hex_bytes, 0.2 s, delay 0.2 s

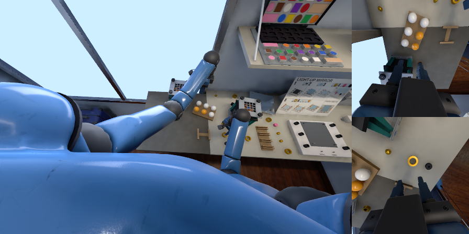R 335 757 276, -1 100 1, 48 1 -88, 41. L 172 607 508, 0 100 0, -25 0 -97, 38. Base. Camera 871, 0 89 45, 100 0 0

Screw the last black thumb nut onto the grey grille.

7F197F8C28007F967890F800800800800800800981800800800
